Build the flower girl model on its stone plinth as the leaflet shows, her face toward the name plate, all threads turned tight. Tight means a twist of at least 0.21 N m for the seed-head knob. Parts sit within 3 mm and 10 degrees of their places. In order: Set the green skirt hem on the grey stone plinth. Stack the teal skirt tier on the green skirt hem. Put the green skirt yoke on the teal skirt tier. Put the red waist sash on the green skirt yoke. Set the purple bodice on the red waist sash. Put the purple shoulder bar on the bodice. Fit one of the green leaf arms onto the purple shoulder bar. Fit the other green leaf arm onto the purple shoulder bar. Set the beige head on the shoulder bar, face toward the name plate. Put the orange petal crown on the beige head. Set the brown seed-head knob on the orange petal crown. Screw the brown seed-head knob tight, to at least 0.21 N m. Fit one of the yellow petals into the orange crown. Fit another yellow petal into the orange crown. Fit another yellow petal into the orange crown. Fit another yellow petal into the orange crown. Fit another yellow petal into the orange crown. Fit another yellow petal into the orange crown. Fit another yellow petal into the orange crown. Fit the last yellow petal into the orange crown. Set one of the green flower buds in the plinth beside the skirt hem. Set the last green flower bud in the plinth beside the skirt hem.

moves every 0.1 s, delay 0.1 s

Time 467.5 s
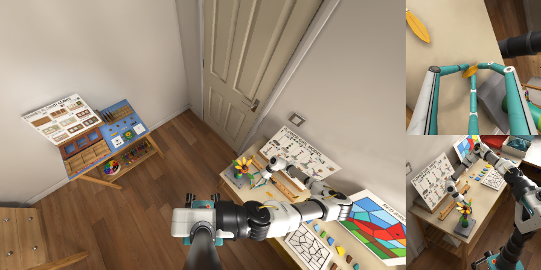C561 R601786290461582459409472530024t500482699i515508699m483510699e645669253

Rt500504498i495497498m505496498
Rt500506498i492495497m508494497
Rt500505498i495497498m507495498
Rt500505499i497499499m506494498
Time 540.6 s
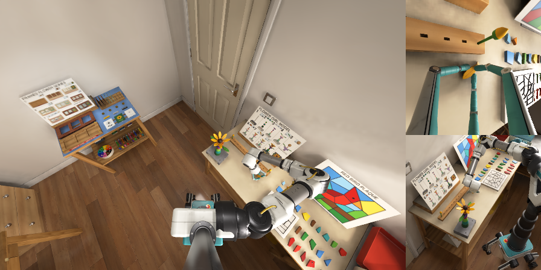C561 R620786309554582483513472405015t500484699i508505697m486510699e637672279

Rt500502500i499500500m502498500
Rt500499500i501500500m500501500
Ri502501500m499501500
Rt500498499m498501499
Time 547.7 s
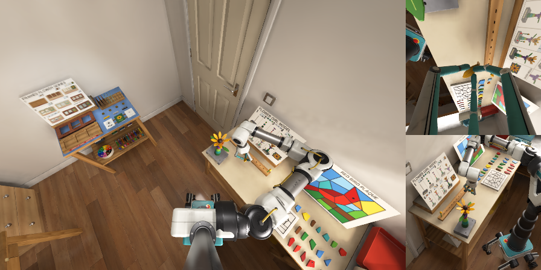C561 R577734332533594490593469517013t500484699i504503696m486510699e629652296

R447452527488459512500
R447453527489458513500
R447459527490455514500
R450467525491455514500
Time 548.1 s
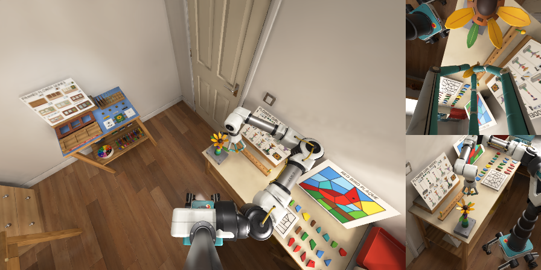C561 R558717342524597490576488564013t500484699i504503696m486510699e618645307

R462481519493460512500
R475495512495468509500
R488506505498480506500
R495510501499490503500
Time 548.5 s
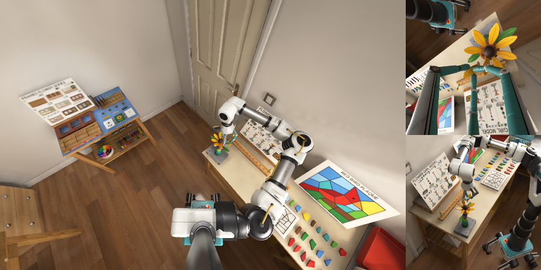C561 R544709349514598489536505593013t500484699i504503696m486510699e610644314

R499507499500496502500
hold
hold
Rm506491497
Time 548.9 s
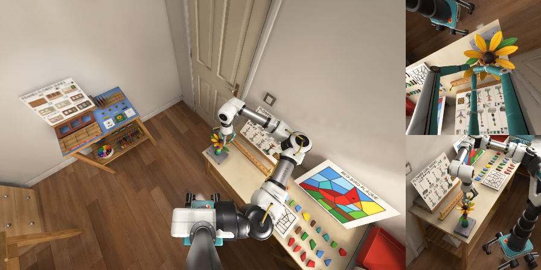C561 R543712350512599490527507596013t500484699i504503696m486510699e611646314

R498499499
hold
hold
hold
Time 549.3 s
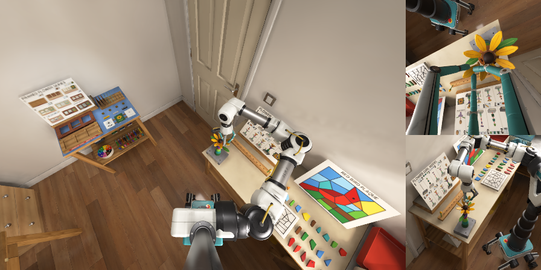C561 R542712350512599490527507596013t500484699i504503696m485510699e611646314

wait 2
R497500500500501499500
R495501502
R494502503500501499500
R495502503500501499500
R496502502
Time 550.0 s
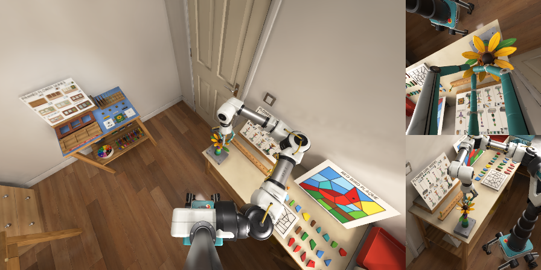C561 R541713351512599489528507596013t500483699i504503696m485510699e609646315

hold
R498501500
R498500499
hold
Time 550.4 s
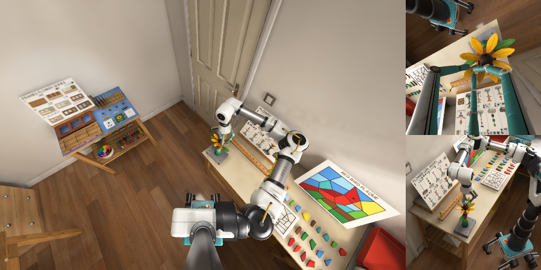C561 R541714352513599489529507596013t500483699i504503696m485510699e608646316

hold
hold
R499500499501501500500
hold
R499500499
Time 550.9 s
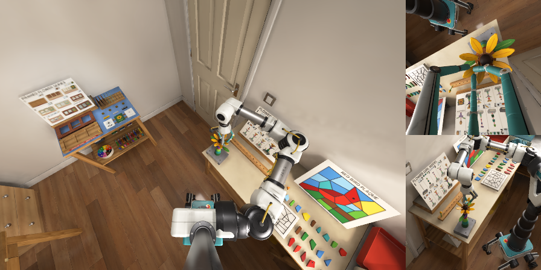C561 R541714352513599490529506595013t500483699i504503696m485510699e608646316

R499500499
R499501499
R499502499
R499502499
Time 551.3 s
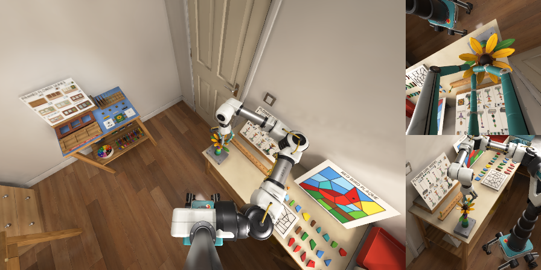C561 R541715352513599490529506595013t500483699i504503696m485510699e608646316

R499502499
hold
hold
hold
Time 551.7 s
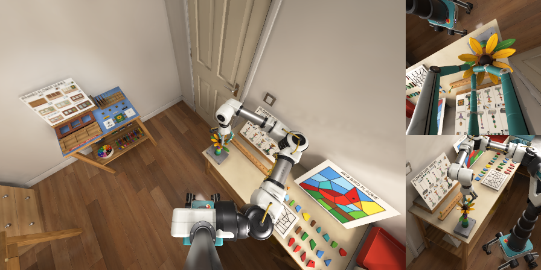C561 R541716352513599490529506595013t500483699i504503696m485510699e608647316

R498501498
R498503498
hold
hold
hold
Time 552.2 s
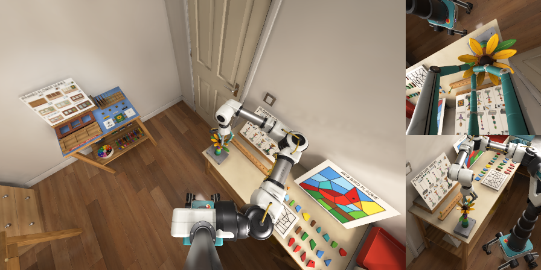C561 R540717352513599490529506595013t500483699i504503696m485510699e608647316

R499501499499499500500
R499503499
hold
hold
Rt500505499i500501501m506490497
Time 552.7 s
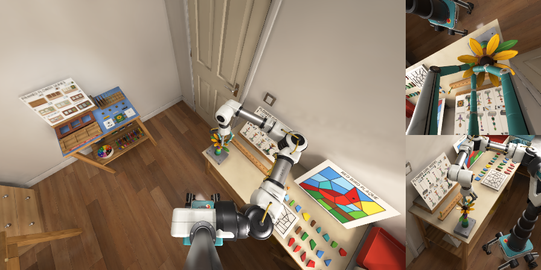C561 R541718352513599489529507596013t500483699i504503696m485509699e608648316

hold
hold
Rt500498499m498502499
Rm499503499
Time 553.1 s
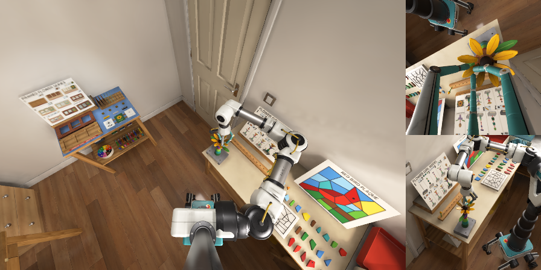C561 R540718352513599489529507596014t500483699i504503697m485509699e608648316

Rt500498499m499503499
Rt500497500i500500499m497503500
Rt500495501i500499499m495502501
Rm496500501
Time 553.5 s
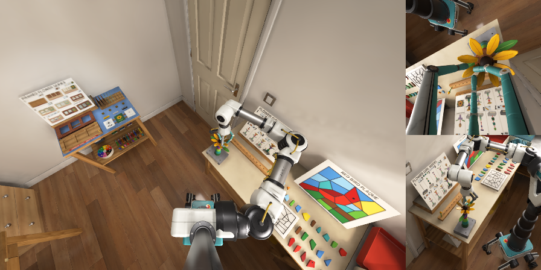C561 R541718352513599489529507596019t500479698i504503696m482513698e608648316

Rt500498501
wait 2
R498489499500501499500e500491499
R499478501501503498500e499486499
R503469508503509496500
